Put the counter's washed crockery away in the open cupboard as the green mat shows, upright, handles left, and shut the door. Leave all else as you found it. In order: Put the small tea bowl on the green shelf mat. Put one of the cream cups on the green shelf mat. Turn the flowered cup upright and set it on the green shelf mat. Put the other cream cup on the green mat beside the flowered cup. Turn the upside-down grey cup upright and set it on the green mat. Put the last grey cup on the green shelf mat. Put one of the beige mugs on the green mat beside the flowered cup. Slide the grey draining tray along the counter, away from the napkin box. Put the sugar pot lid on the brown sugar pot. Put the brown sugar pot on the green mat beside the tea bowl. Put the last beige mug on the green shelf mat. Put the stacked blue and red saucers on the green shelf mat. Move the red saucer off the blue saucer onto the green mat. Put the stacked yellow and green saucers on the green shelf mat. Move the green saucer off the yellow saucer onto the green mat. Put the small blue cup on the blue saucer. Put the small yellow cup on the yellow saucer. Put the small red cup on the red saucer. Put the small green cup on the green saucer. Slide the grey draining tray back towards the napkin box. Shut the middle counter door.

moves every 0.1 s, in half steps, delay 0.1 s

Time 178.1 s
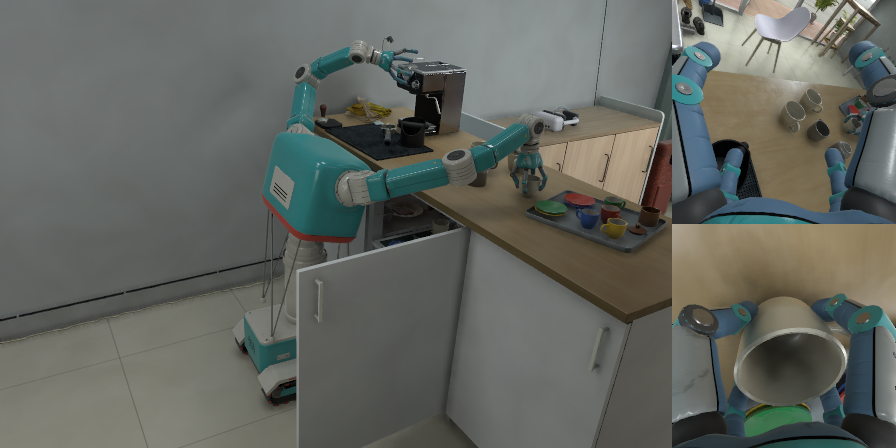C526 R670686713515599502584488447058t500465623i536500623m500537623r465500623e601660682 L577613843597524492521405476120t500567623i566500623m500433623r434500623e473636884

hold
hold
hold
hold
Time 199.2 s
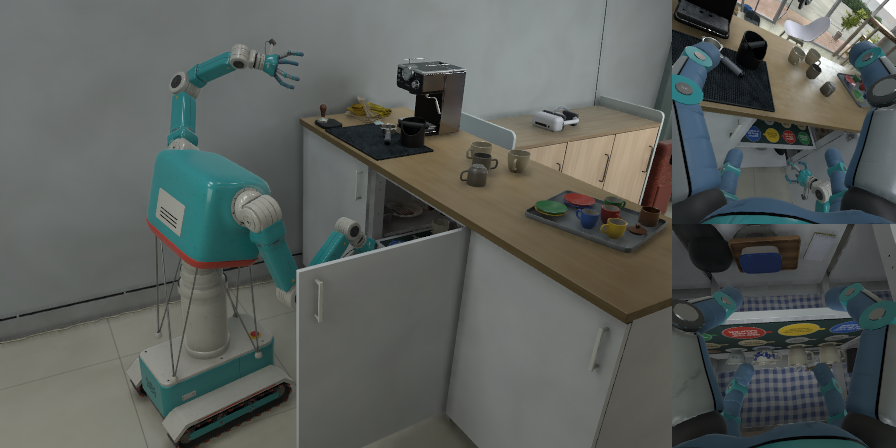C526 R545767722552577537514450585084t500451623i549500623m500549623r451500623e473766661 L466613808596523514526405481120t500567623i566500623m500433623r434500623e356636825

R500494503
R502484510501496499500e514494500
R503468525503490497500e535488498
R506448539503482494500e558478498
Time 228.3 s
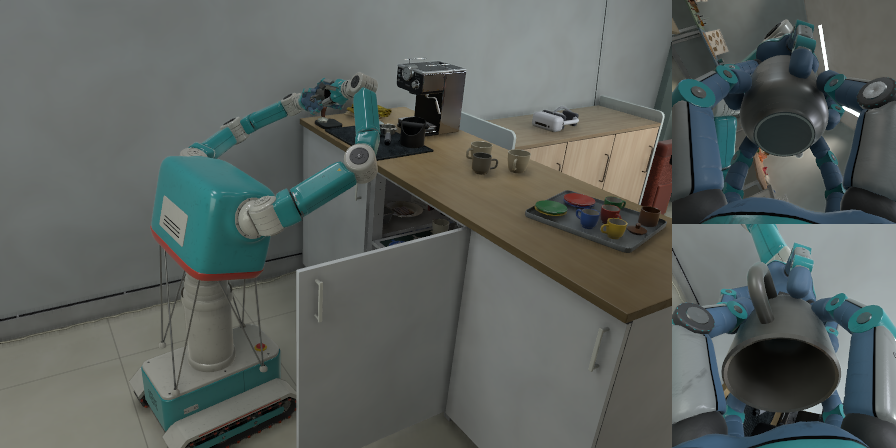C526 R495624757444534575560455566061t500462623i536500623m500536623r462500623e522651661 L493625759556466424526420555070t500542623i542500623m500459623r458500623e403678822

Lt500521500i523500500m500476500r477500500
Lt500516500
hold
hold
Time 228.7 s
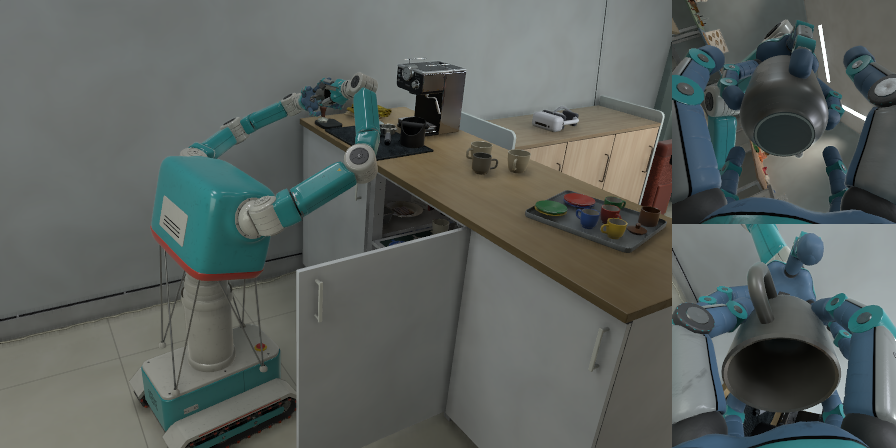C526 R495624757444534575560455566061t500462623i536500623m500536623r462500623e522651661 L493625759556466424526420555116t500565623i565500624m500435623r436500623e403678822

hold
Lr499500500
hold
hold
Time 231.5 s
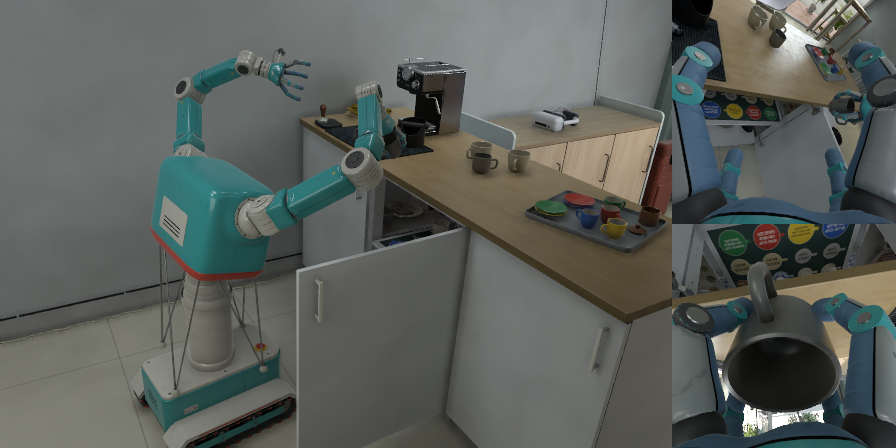C526 R549653707541587529532456584061t500462623i536500623m500536623r462500623e522644630 L473617782596526498526404488120t500567623i566500623m500434623r433500623e364638810

Ri480503494m501480494r521503494 L489488506517484497500e504496499
R499496499i480503494m502480494r521503494 L494492503508490497500
Ri480503494m502480494r521503494
Ri480503494m502480494r521503494
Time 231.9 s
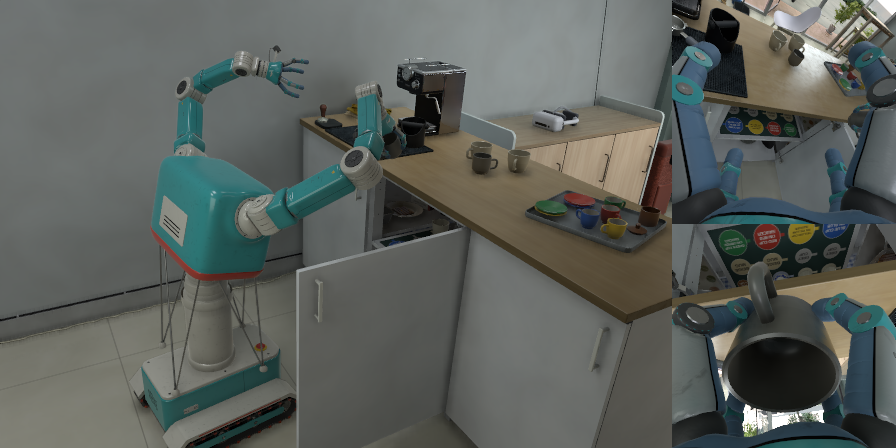C526 R549652707540587529532456584061t500462623i536500623m500536623r462500623e521643629 L472616784597524511526405481120t500567623i566500623m500434623r433500623e365637810

Ri480503494m502480494r521503494
Ri480503494m502480494r521503494
Ri480503494m502480494r521503494
Ri480503494m502480494r521503494
R499500504i480503494m502480494r521503494
R499508510500500503500i480503494m502480494r521503494
R499516518500502503500i480503494m502480494r521503494e510514518
R500524528500502506500i480503494m502480494r521503494e515522525
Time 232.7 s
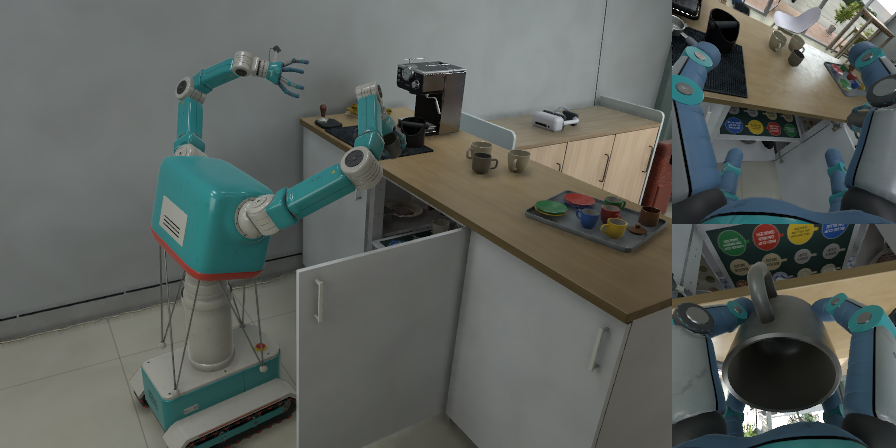C526 R549653708540587529532457584061t500462623i536500623m500536623r462500623e522643630 L472616784597524510526405481120t500567623i566500623m500434623r433500623e365637810

R501534537502502507500i480503494m502480494r521503494e516524532
R501542542503504508500i479503494m502479494r521503494e519532538
R498550548502504510500i479503494m502479494r521503494e522544546
R495560557502504513500i479503494m502479494r521503494e522552552
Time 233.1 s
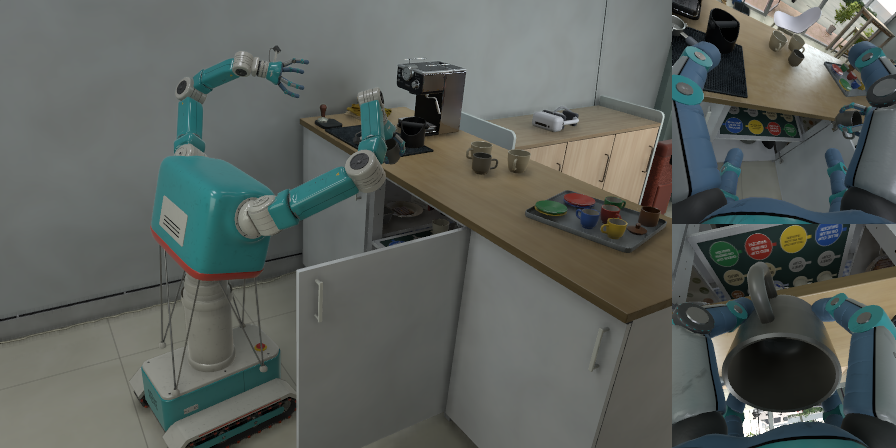C526 R549663717535589529537458583061t500462623i536500623m500536623r462500623e526651640 L472616784597524510526405481120t500567623i566500623m500434623r433500623e365637810

R490572562503504514500i479503494m502479494r521503494e522562560
R486582567503506517500i479503494m502479494r521503494e519574563
R481594571503508520500i479503494m502479494r521503494e515590568 Le501502501
R476602574506512523500i479503494m502479494r521503494e508604572
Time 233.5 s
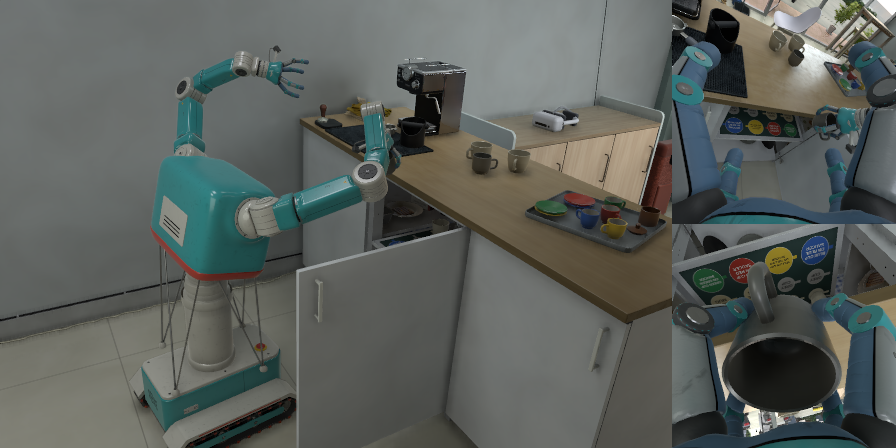C526 R548677729527592530544461581061t500462623i536500623m500536623r462500623e530662650 L472616784597524510526405481120t500567623i566500623m500434623r433500623e365637810

R470608568507520524500i479503494m502479494r521503494e500618569
R466616561510528527500i479503494m502479494r521503494e491628564
R468614550512538528500i479503494m502479494r521503494e481632551
R474604533513546527500i479503494m502479494r521503494e471632539
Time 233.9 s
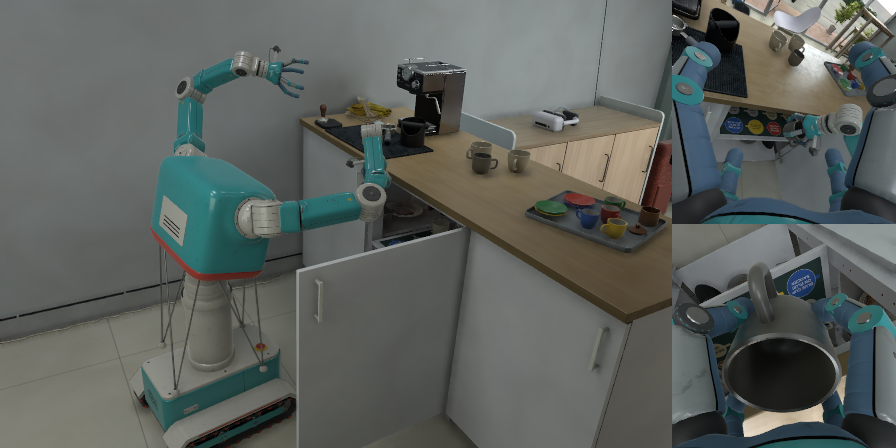C526 R542702745514594532562467571061t500462623i536500623m500536623r462500623e530687664 L472616784597524510526405481120t500567623i566500623m500434623r433500623e365638811

R483596514515552525500i479503494m502479494r521503494e462632522 L496496496
R494594497516558521500t500514496i479503494m502479494r521503494e456632508
R505586483517562517500i479503494m502479494r521503494e452624492
R511580469517562514500i479504494m502479494r521504494e446616484
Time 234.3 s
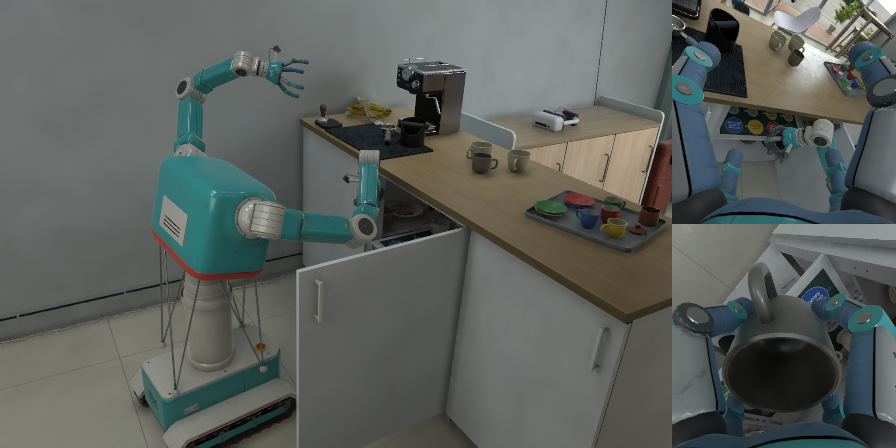C526 R538726748510592538591476533061t500462623i536500623m500536623r462500623e520722669 L472616784597524510526405481120t500567623i566500623m500434623r433500623e365638811

R516578457517560511500i479504494m502479494r521504494e440608476
R518576450516558510500i479504494m502479494r521504494e437600470
R517574445514554505500i479504494m502479494r521504494e434590467
R515568442514550503500i479504494m502479494r521504494e433580466
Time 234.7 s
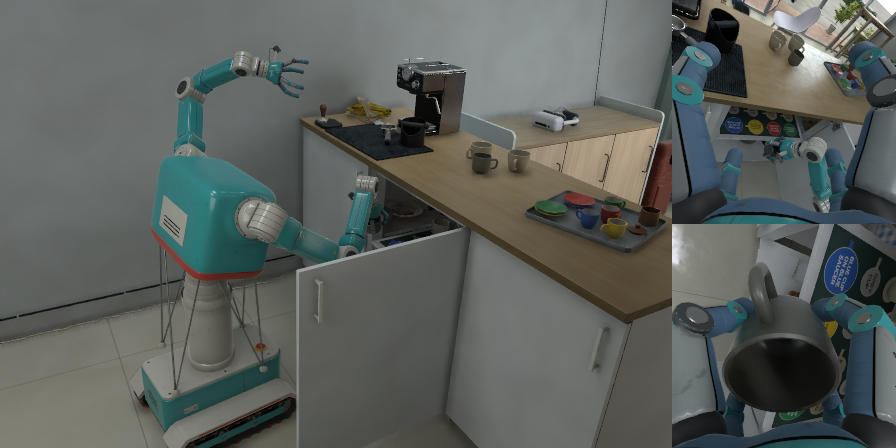C526 R542742741519588543598483493061t500462623i536500623m500536623r462500623e510739665 L472616784597524510526405481120t500567623i566500623m500434623r433500623e365637811

R513564440513546501500i479504494m502479494r521504494e433570466
R510560440510542501500i479504494m502479494r521504494e436558466
R506552445508536500500i479504494m502479494r521504494e439548469
R503544450507532498500i479504494m502479494r521504494e443540473
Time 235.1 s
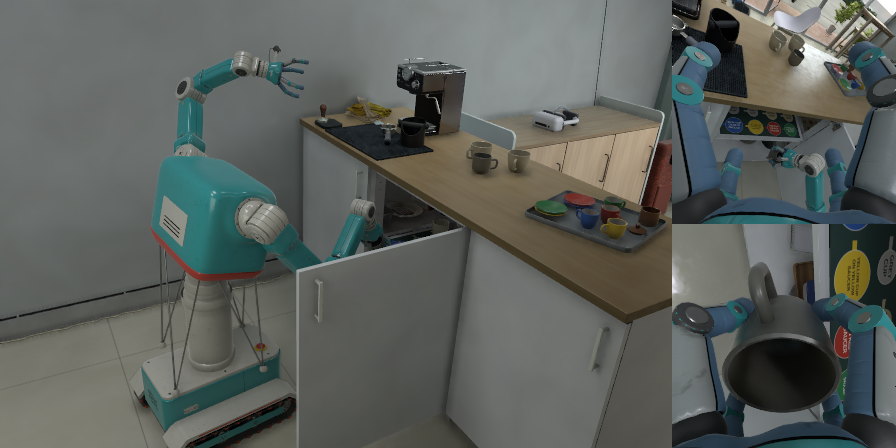C526 R545757728532585542590487458061t500462623i536500623m500536623r462500623e495754657 L472616784597524510526405481120t500567623i566500623m500434623r433500623e365637811

R502540455507528498500i479504494m502479494r521504494e449534475
R502534460506522500500i479504494m502479494r521504494e457526478
R499526466504516499500i479504494m502479494r521504494e464518482
R500518475501514499500i479504494m502479494r521504494
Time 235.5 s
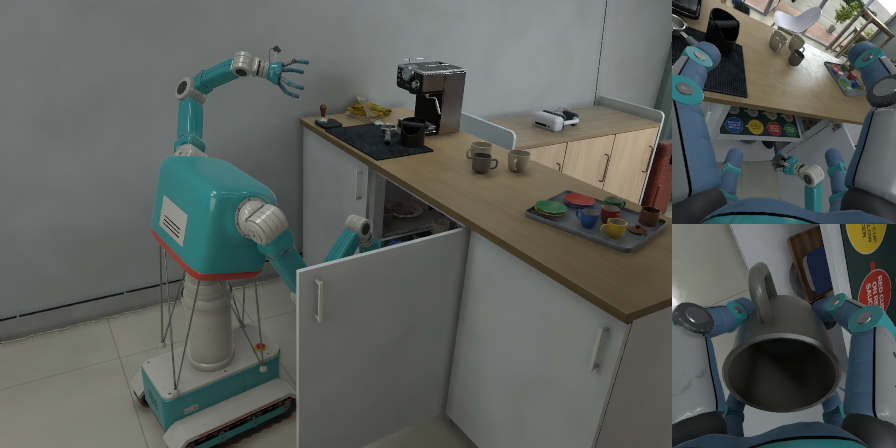C526 R546766718541583539579490440061t500462623i536500623m500536623r462500623e484762652 L472616784597524510526405481120t500567623i566500623m500434623r433500623e365638811

R500510483501510499500i479504494m502479494r521504494
R498502493i479504494m502478494r521504494
Ri479504494m502478494r521504494
Ri479504494m502479494r521504494
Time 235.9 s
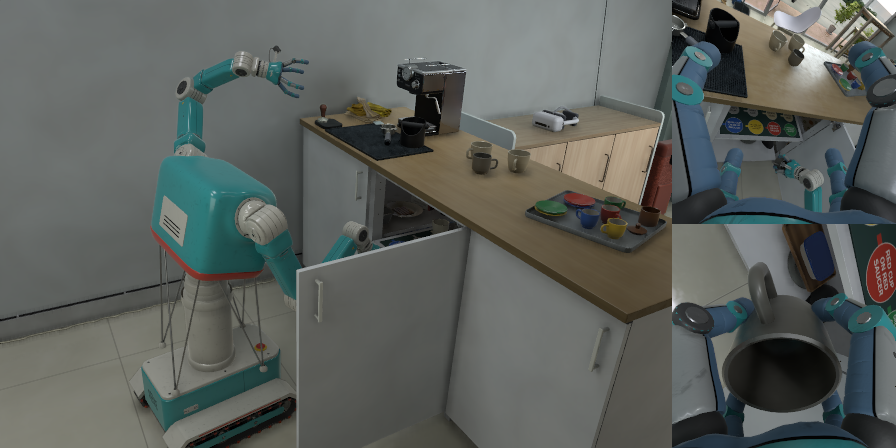C526 R546769714544582537574490434061t500462623i536500623m500536623r462500623e480764650 L472616784597524510526405481120t500567623i566500623m500434623r433500623e365637811

R499498499i479504494m502479494r521504494
Ri479504494m502479494r521504494
Ri479504494m502479494r521504494 B502500501
Ri479504494m502479494r521504494 B510500504
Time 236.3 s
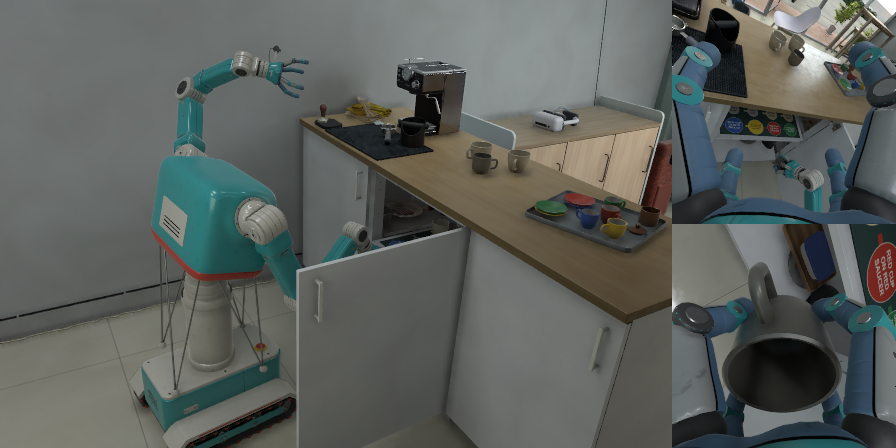C526 R546769714544582537575490434061t500462623i536500623m500536623r462500623e480764650 L472616784597524510526405481120t500567623i566500623m500434623r433500623e365637811

Rt500513497i479504494m502479494r521504494 B521500509
Ri479504494m502479494r521504494 B533501516
Ri479504494m502479494r520504494 B543501521
Ri479504494m503479494r520504494 B551502522
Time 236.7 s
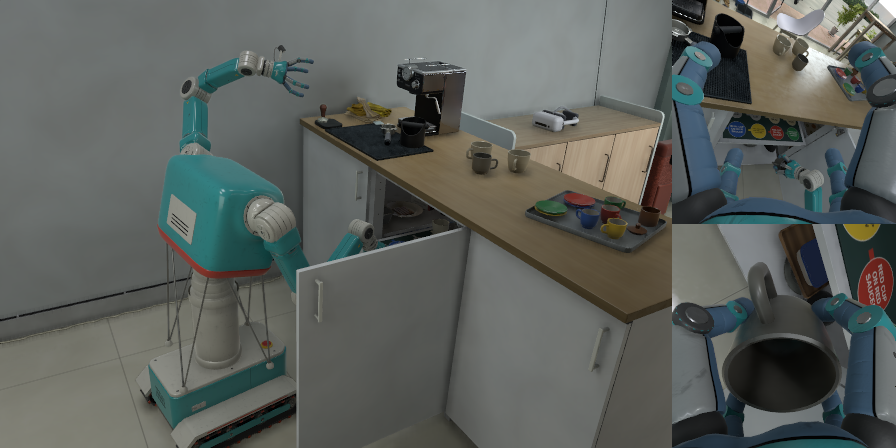C526 R552769722543582538576490436061t500462623i536500623m500536623r462500623e488764656 L476616790596524513526405481120t500567623i566500623m500434623r433500623e369637815

R500500503i479504494m503479494r520504494 L501500501 B559503523
Ri479504494m503479494r521504494 B564504523
Ri479504494m503479494r521504494 B565504521
Ri479504494m503479493r520504494 B565505517
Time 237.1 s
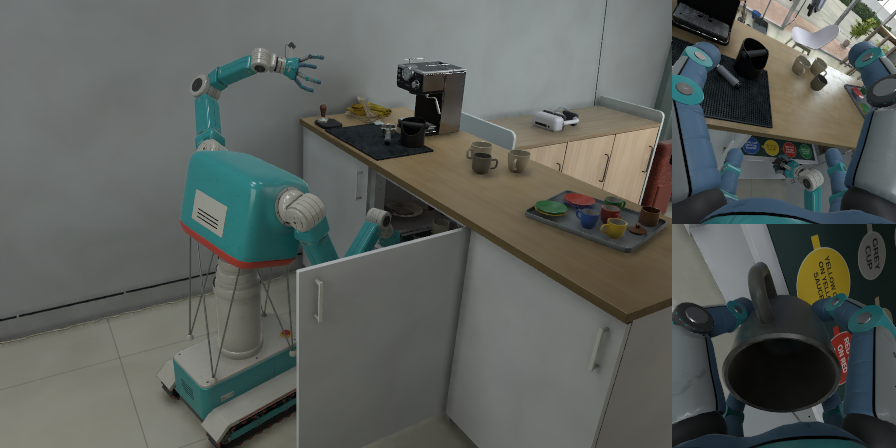C526 R568769750540582542581490443061t500462623i536500623m500536623r462500623e510764679 L486616812595524521527405484120t500567623i566500623m500434623r433500623e377638826

R500494497i479504494m503479494r520504494 B563505514
R500496497i479504494m503479494r520504494 L500498500 B558506508
Ri479504494m503479494r520504494 B551506502
Ri479504494m503479494r520504494 B543506497
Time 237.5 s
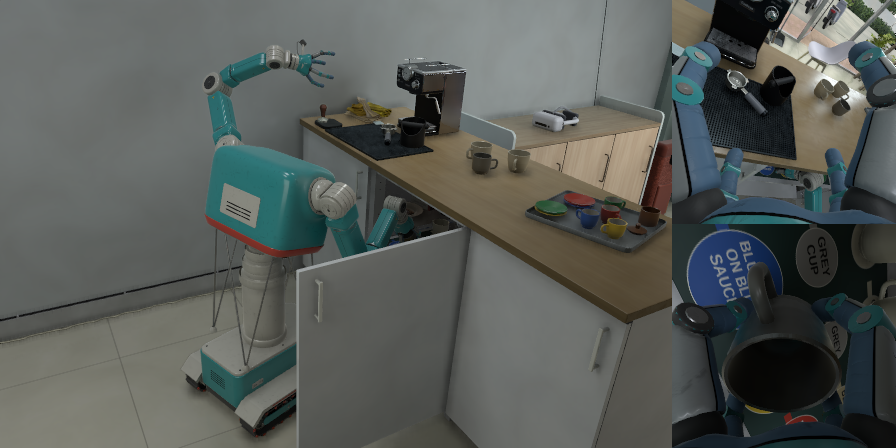C526 R584769785535582545587490451061t500462623i536500623m500536623r462500623e535764710 L497616838592524531529405487120t500567623i566500623m500434623r433500623e387637842

Ri479504494m503479494r520504494 B532507491
Ri479505494m503479494r520504494 B520507486
Ri479505494m503479494r520505494 B509507482
Ri479505494m503479494r520505494
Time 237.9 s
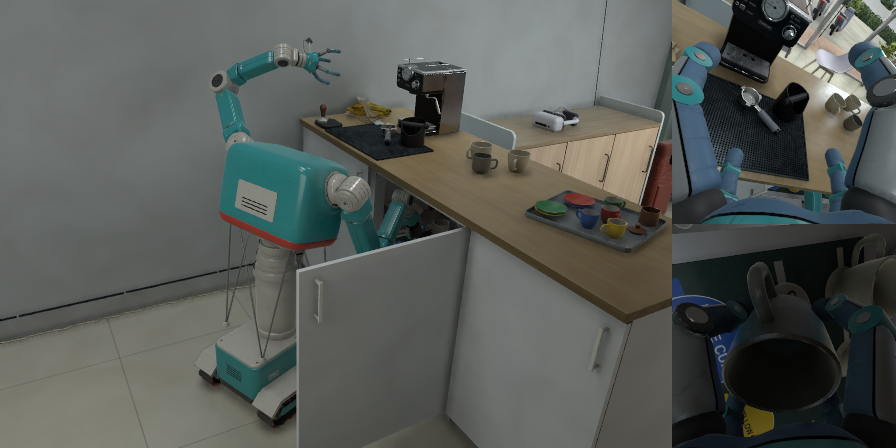C526 R591769795534582546588490453061t500462623i536500623m500536623r462500623e541764717 L502616847592524532529405487120t500567623i566500623m500434623r433500623e393637849

Ri479505494m503479494r520505494
Ri479505494m503479494r520505494
Ri479505494m503479494r520505494
Ri479505494m503479494r520505494
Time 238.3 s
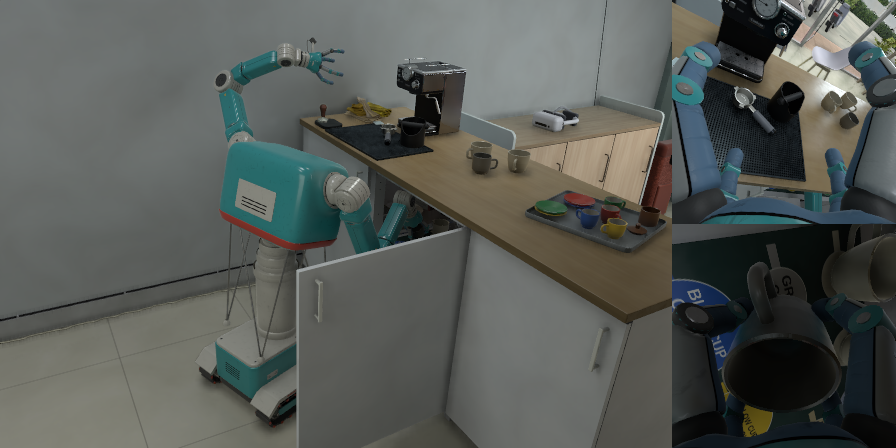C526 R592769793535582545587490451061t500462623i536500623m500536623r462500623e540764716 L504616846592524530529405487120t500567623i566500623m500434623r433500623e394637850

Ri479505494m503479494r520505494
Ri479505494m503479494r520505494
Ri479505494m503479494r520505494
Ri479505494m503479494r520505494
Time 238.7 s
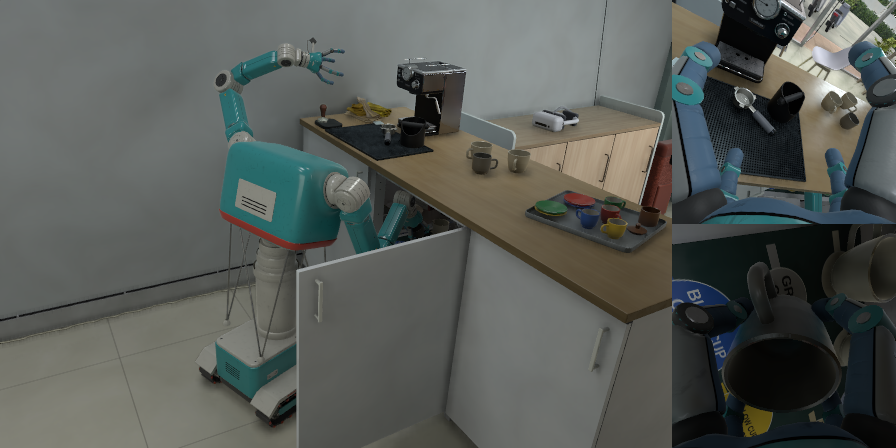C526 R592769793535582545587490451061t500462623i536500623m500536623r462500623e540764716 L504616846592524530529405487120t500567623i566500623m500434623r433500623e394637850

R500496500499500501500i479505494m503479494r520505494 B500500500
R503498503493500504500i479505494m503479494r520505494
R506500508489500509500i479505494m503479494r520505494
R509504514485500513500i479505494m503479494r520505494
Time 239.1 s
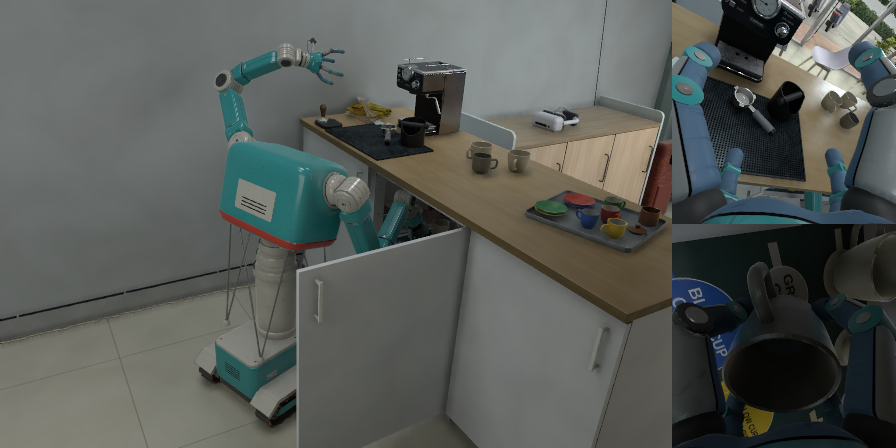C526 R592769793534583544587490451061t500462623i536500623m500536623r462500623e541763717 L504616845592524530529405487120t500567623i566500623m500434623r433500623e394637849

R510504515479500516500i479505494m503479494r520505494
R512504517478500517500i479505494m503479494r520505494
R513504518476500519500i479505494m503479494r520505494
R514504520475500520500i479505494m503479494r520505494
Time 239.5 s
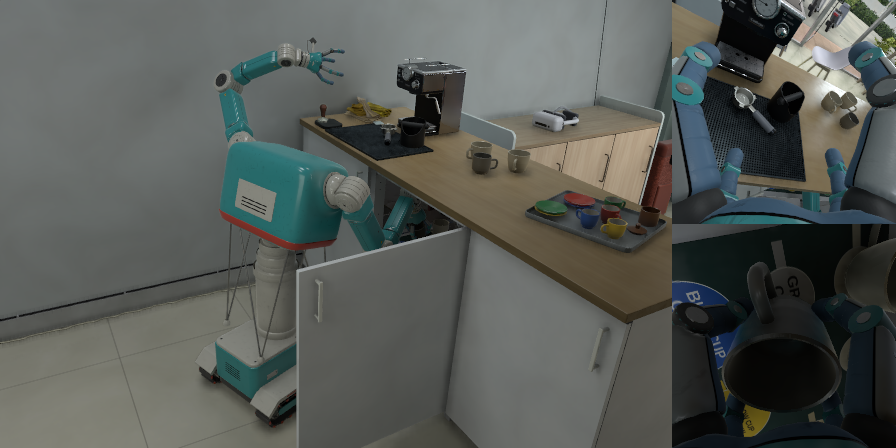C526 R594771796524592531588493452061t500462623i536500623m500536623r462500623e547758726 L504616846592524530529405487120t500567623i566500623m500434623r433500623e394637850

R514504520476500519500i479505494m503479494r520505494
R514506520476500519500i479505494m503479494r520505494
R513506518478500517500i478505494m503479494r520505494
R512504517480502514500i478505494m503479494r520505494
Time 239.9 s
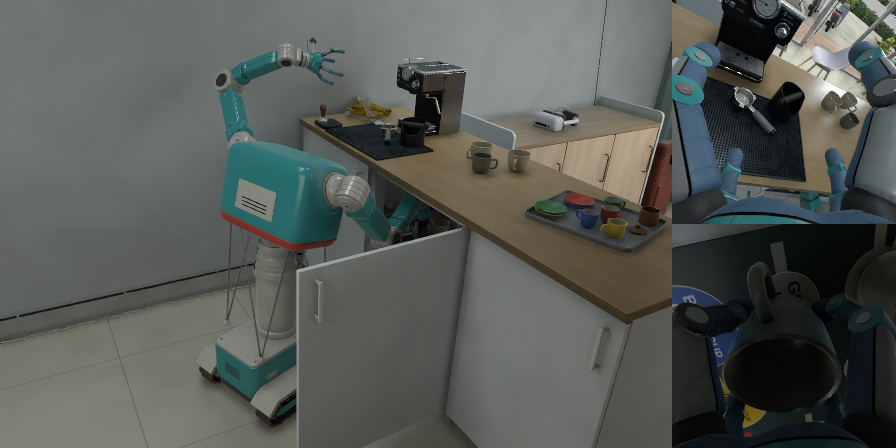C526 R597774801508599511589498454061t500462623i536500623m500536623r462500623e556746739 L504616846592524530529405487120t500567623i566500623m500434623r433500623e394637850

R512506514483502512500i479505494m503479494r520505494
R509504511490500507500i479505494m503479494r520505494
R506502506496500504500i479505494m503479494r520505494
R501500501499500501500i479505494m503479494r520505494
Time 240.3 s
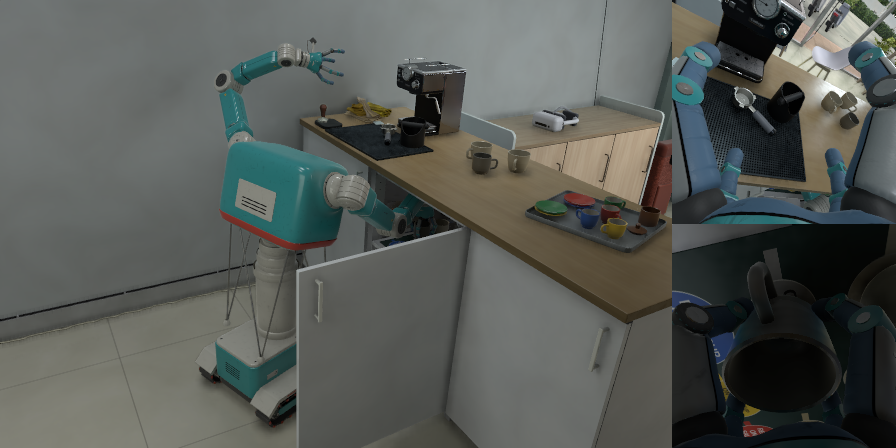C526 R599776803500600501588500453061t500462623i536500623m500536623r462500623e559739744 L504616846592524530529405487120t500567623i566500623m500434623r433500623e394637850

Ri479505494m503479494r520505494
Ri479505494m503479494r520505494
Ri479505494m503479494r520505494
Ri479505494m503479494r520505494
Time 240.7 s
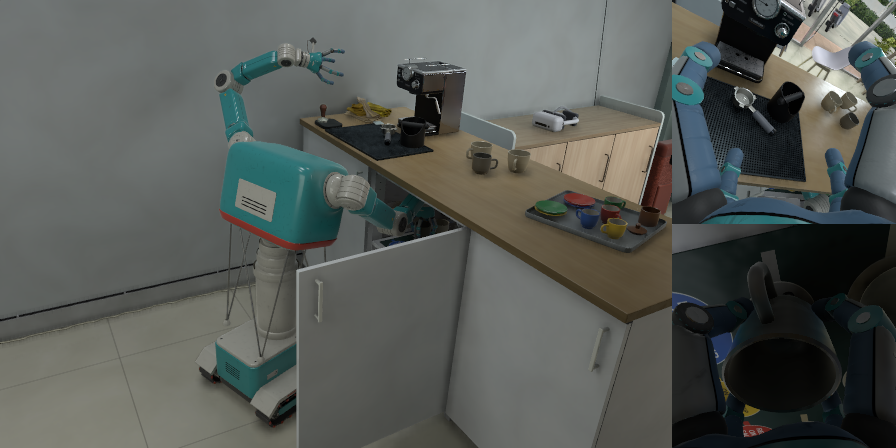C526 R599776803500600500588500453061t500462623i536500623m500536623r462500623e559739745 L504616846592524530529405487120t500567623i566500623m500434623r433500623e394637850

Ri479505494m503479494r520505494
R499496501t500512497i479505494m503479494r520505494
Ri479505494m503479494r520505494
Ri479505494m503479494r520505494
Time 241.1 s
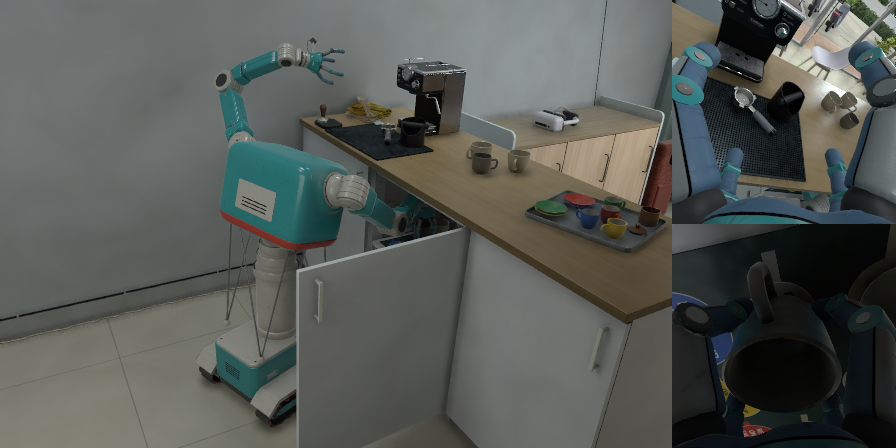C526 R599776803500600500588500453061t500462623i536500623m500536623r462500623e559739745 L504616846592524530529405487120t500567623i566500623m500434623r433500623e394637850

R500496500i479505494m503479494r520505494
Ri479505494m503479493r520505494
Ri479505494m503479493r520505494
R500498500i479505494m503479494r520505494
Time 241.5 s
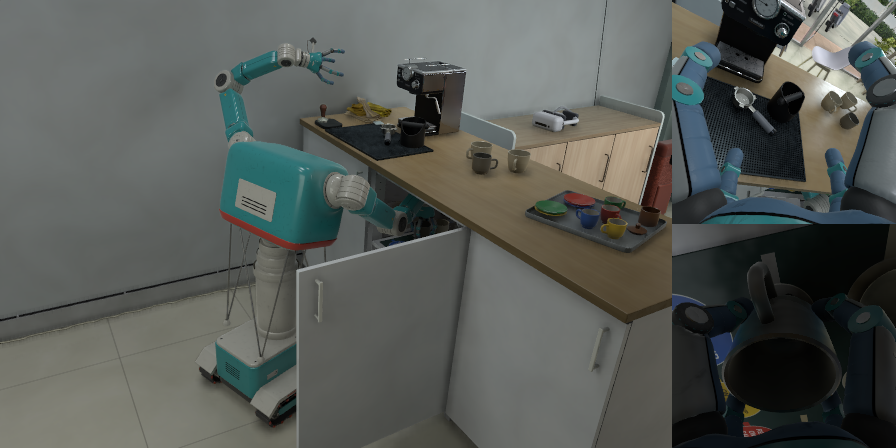C526 R599776804500600500588500453061t500462623i536500623m500536623r462500623e559738745 L504616846592524530529405487120t500567623i566500623m500434623r433500623e394637850

R500502500i479505494m503480494r520505494
R499504499i479505494m503480494r520505494
R499504499i479505494m503480494r520505494
R499502499i479505494m503479494r520505494
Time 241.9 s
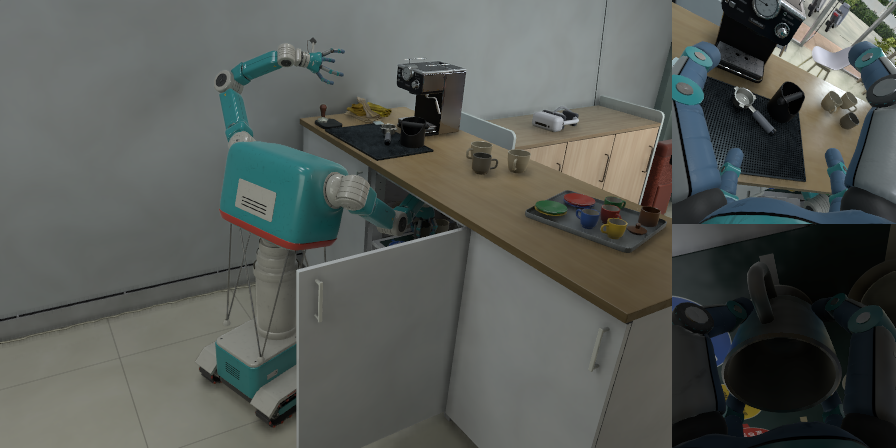C526 R599777804500600500588500453061t500462623i536500623m500536623r462500623e559738745 L504616846592524530529405487120t500567623i566500623m500434623r433500623e394637850

R499502499i479506494m503479494r520505494
R499504499i479506494m503480494r520506494
R500504500i479506494m503480494r520506494
R500504500i479506494m503480494r520506494
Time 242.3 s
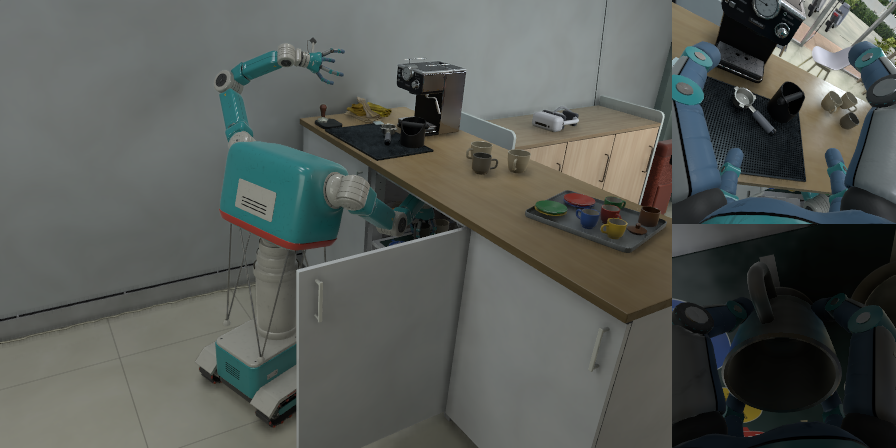C526 R599778804500600500588500453061t500462623i536500623m500536623r462500623e559739745 L504616846592524530529405487120t500567623i566500623m500434623r433500623e394637850

R500502500i479506494m503479494r520506494
R499496499i478506493m503479494r520506494
Ri478506493m503480494r520506494
Ri479506494m503480494r520506494
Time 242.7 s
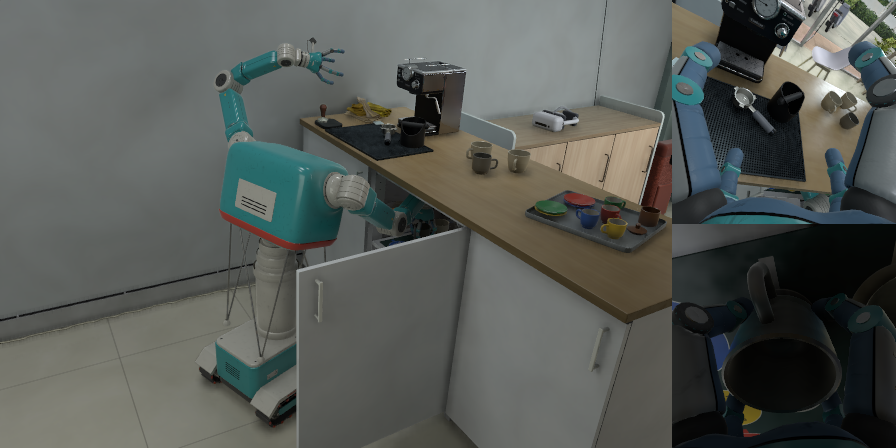C526 R599779804500600500588500453061t500462623i536500623m500536623r462500623e559739745 L504616846592524530529405487120t500567623i566500623m500434623r433500623e394637850

Ri479506494m503480494r520506494
Ri479506494m503479494r520506494
Ri479506494m503479494r519506494
Rt500509498i484503496m503484496r515503496
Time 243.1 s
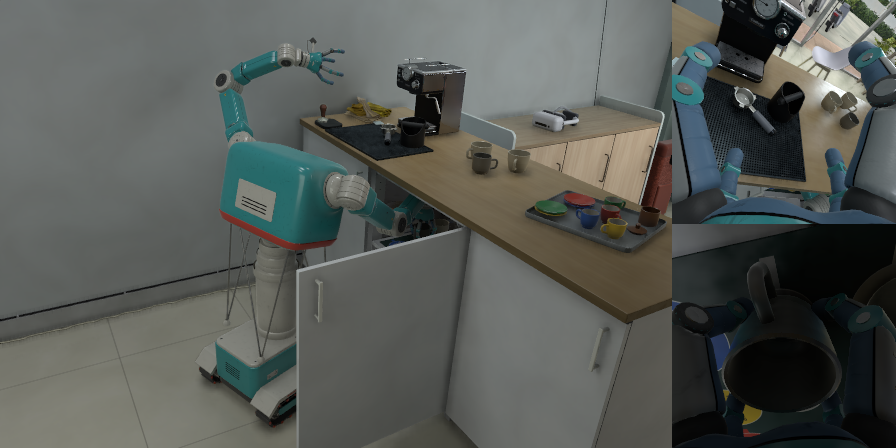C526 R599779804500600500588500453061t500462623i536500623m500536623r462500623e559739745 L504616846592524530529405487120t500567623i566500623m500434623r433500623e394637850

Rt500503499i494502499m501495499r505502499
Rt500499500i501500500m500501500r499500500
Rt500498500i502500500m500502500r498500500
Rt500497500i503500500m500503500r497500500
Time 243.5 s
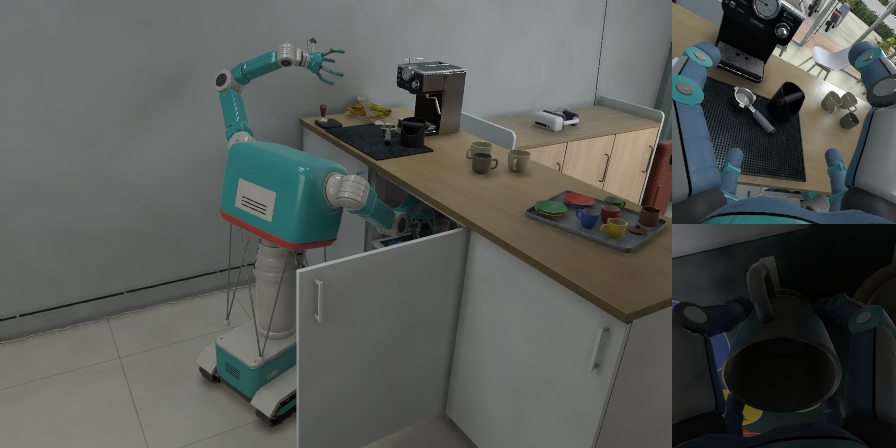C526 R599779804500600500588500453063t500461623i537500623m500537623r461500622e559739745 L504616846592524530529405487120t500567623i566500623m500434623r433500623e394637850

Rt500496500i504500500m500504500r496500500
Rt500491500i511500500m500511500r491500500
Rt500493500
Ri507500500
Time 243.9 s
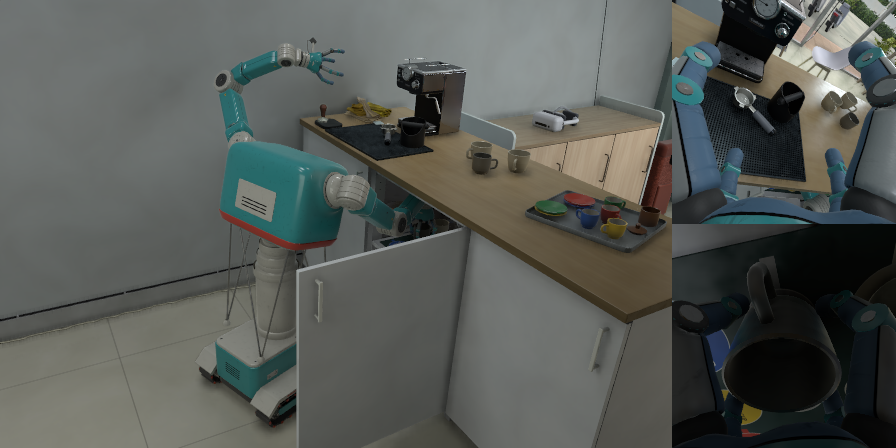C526 R599779804500600500588500453072t500456623i542500623m500542623r456500623e559739745 L504616846592524530529405487120t500567623i566500623m500434623r433500623e394637850

Rm500503500
Rr499500501
R499496499504500496500
R499494499511500491500
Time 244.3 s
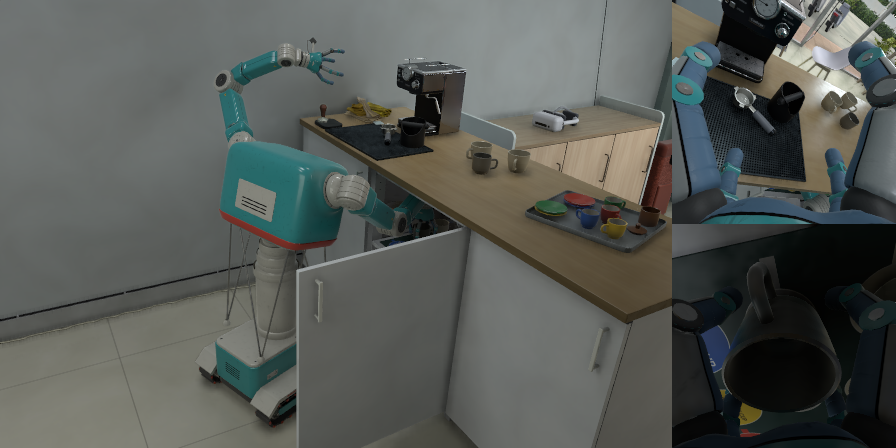C526 R599779804500600500588500453084t500451623i548500623m500549623r451500623e559739745 L504616846592524530529405487120t500567623i566500623m500434623r433500623e394637850

R497492497518500487500
R499488496522500483500
R496486496525500480500
R496486496527500481500
